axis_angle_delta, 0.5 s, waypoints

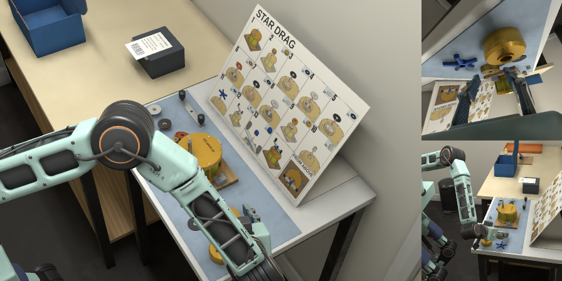R 550 -167 816, 35 75 -56, -91 42 0, 66. Base. Camera 116 -679 1857, 38 52 -76, 81 -58 1

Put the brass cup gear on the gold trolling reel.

position: 0.0 0.0 -0.8; rotation: -0.88 -0.46 0.13 0.1
base: 0.0 0.0 0.0
